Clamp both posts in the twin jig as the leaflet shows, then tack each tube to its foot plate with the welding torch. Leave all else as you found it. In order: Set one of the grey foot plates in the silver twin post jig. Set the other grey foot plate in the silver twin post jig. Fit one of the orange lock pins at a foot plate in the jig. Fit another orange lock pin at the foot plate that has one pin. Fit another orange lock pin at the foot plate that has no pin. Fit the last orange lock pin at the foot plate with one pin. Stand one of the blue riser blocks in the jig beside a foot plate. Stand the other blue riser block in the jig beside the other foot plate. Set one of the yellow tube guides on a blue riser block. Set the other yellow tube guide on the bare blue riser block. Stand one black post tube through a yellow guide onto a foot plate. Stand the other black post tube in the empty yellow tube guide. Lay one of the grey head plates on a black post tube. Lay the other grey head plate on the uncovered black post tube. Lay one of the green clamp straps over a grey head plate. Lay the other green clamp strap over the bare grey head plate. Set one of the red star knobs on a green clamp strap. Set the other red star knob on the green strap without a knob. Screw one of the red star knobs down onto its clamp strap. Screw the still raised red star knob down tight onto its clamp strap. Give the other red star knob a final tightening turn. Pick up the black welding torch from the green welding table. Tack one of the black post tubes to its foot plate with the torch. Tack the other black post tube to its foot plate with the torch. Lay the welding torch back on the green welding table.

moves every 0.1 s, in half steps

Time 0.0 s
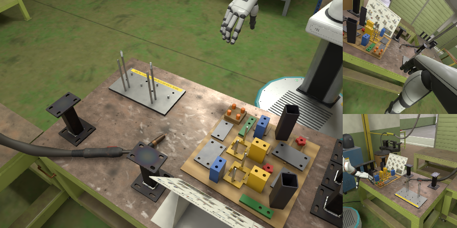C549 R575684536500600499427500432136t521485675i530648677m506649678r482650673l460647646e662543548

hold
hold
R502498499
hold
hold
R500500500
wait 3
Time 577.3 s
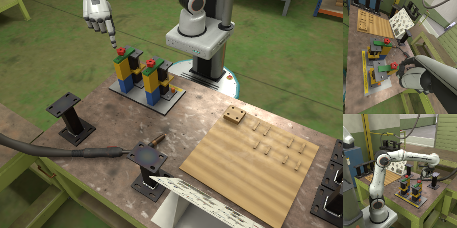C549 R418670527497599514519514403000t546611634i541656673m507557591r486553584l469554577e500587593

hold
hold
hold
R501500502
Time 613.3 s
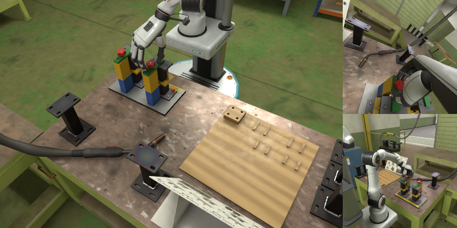C549 R469683484499600500414500449049t521532676i530601678m506602678r483602673l461605655e518585599

hold
R499480503t500499500i500501500m500501500r500501500l500501500
R497460504
R491452509501496497500r500501500
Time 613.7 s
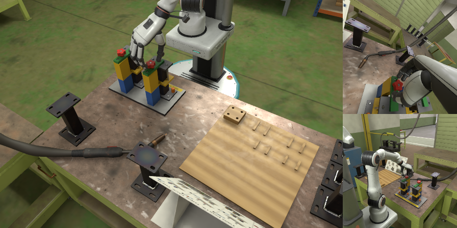C549 R469679484499600500414500449050t521531676i530602678m506602678r482603673l461605655e518585601

R481456516503492496500
R468458525505488497500
R459456534504484498500
R451458540500478500500
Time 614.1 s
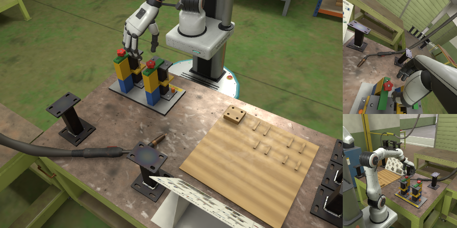C549 R463670489501600503419503441050t521531676i530602678m506603678r482603673l461606655e520585605

R446466544497472504500
R444480545495474504500
R442492546496478506500
R442502546497482504500
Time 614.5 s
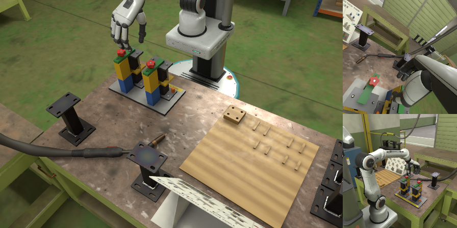C549 R452665496499600501431500428050t521531676i530602678m506603678r482603673l461606655e524585611

R442510549498486501500
R442514546500488500500
R443516543502490499500
R453518536501492497500
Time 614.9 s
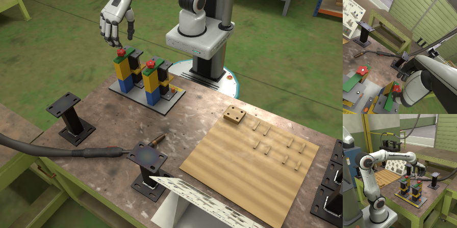C549 R438668507499600500440499420050t521531676i530602678m506603678r482603673l461606655e525585609

R465518528502494499500
R480522519
R495522507
R501514502500500500500
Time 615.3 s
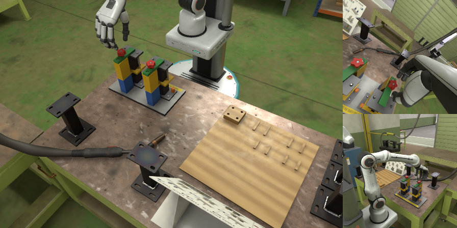C549 R433672511500600500442500418050t521531676i530602678m506603678r482603673l461606655e523585606

hold
hold
hold
hold
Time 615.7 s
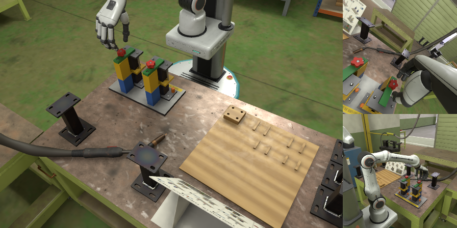C549 R433673511500600500442500418050t521531676i530602678m506603678r482603673l461606655e523585606

hold
R500498500
hold
hold
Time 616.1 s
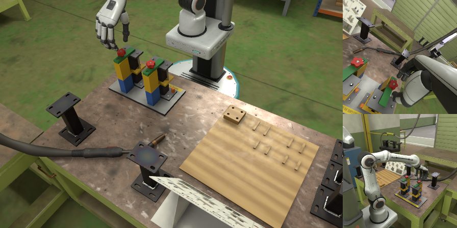C549 R433673510500600500442500418050t521531676i530602678m506603678r482603673l461606655e523585606

hold
hold
hold
hold
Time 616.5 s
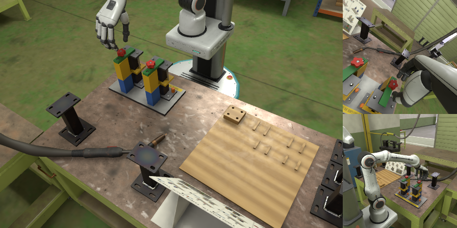C549 R433673510500600500442500418050t521531676i530602678m506603678r482603673l461606655e523585606

hold
R499504498500506500500
R499510494500510500500
R502514490500516500500
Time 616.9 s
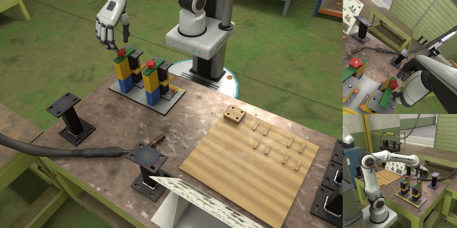C549 R433674510500600500439500421050t521531676i530602678m506603678r482603673l461606655e523585606

R502518490498520501500
R502524490498518501500
R501528493500514500500
R502526495501508502500
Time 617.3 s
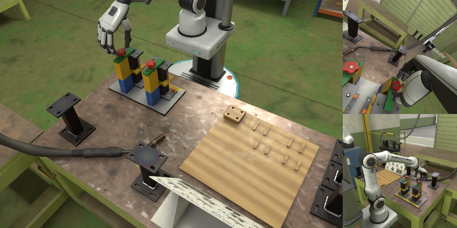C549 R433679508501600500429500429050t521531676i530602678m506603678r482603673l461606655e521585605

R502520499
R501512502
hold
hold
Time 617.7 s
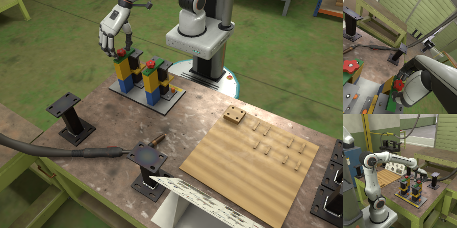C549 R433683507500600500428500430050t521531676i530602678m506603678r482603673l461606655e521585604

hold
Rt500505500i500493500m500494500r500494500l500495500
Rt500511500i500487500m500489500r500489500l500489500
Rt500512500i500487500m500488500r500488500l500488500
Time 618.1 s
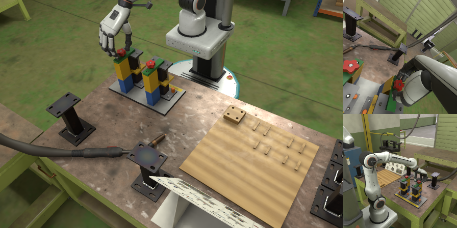C549 R433682507500600500428500430039t521535677i530596679m506597678r482597673l460600655e521585604

Rt500511500i500487499m500488500r500488500l501488500
Rt500506500i500499499m500500499r500495500l501494500
Rt501513496i499491497m500497498r500496500l500496500
Rt503528490i499483494m501493496
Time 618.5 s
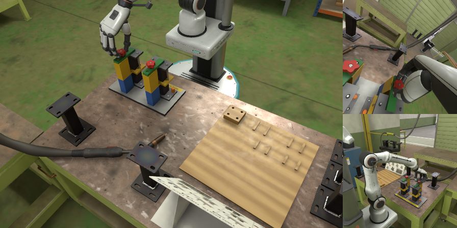C549 R433682507500600500428500430029t521542677i530591678m505593678r482587673l461589655e521585604

Rt505539484i499475491m501487495
Ri499476492
Rt504538485i498475491m500486495r500498500l500498500
hold
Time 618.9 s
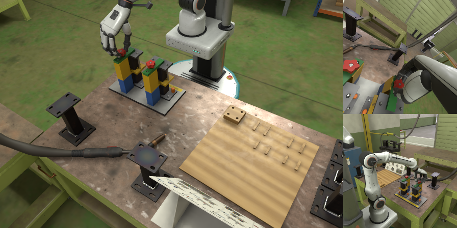C549 R433683508500600500428500430026t521544676i531590678m506592678r482585673l460588655e521585605

hold
R499498498499508498500i498475492
R499498498499524498500
R499498498500534500500
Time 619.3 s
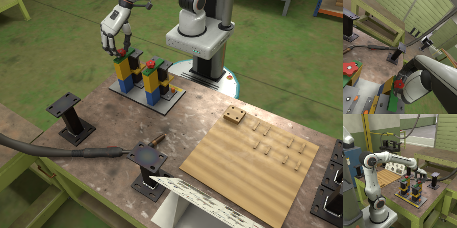C549 R433682507500600500423500436026t519543676i530589678m505592678r483584673l460587655e521585604

R498498501501536502500
R498498501503538501500t509538485
R498498501502538499500
R498498501502538499500t512538485
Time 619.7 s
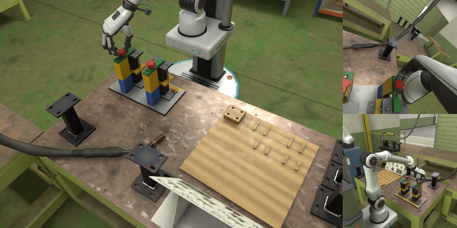C549 R433682507500600499409500459026t516543676i531588678m505593678r483584673l460587655e519585603

R499498503502538499500
R499498503501538502500
R499498503501540502500
R497498504502540499500t514539485
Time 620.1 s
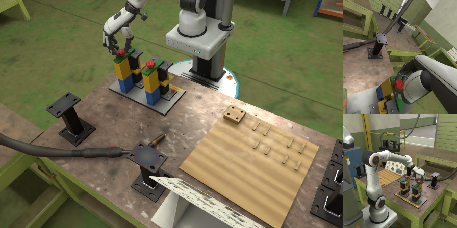C549 R433682507499600499401499486025t515544676i531588679m505593678r483584673l460587655e517585600

R497498504501540497500
R499498503502538499500t516539485
R500498504504538498500
R500498504502540499500t518539484
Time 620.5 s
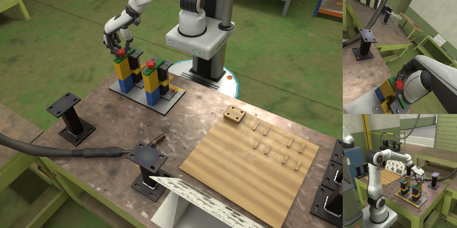C549 R433682506499600499401499513025t513544675i532588678m505593678r483584673l460587655e514585593

R500498504501540497500
R501498506501534497500t521539484m501485494
hold
hold
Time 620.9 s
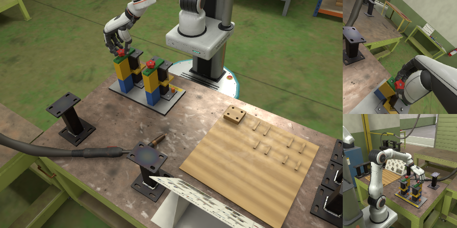C549 R432682506499600499405499531025t512544675i532588678m505593678r483584673l460587655e511586588

Rt523539484
hold
R501498506501502497500t514522494i498487496m500491497
R501498506501496497500t501502500i500499500m500499500
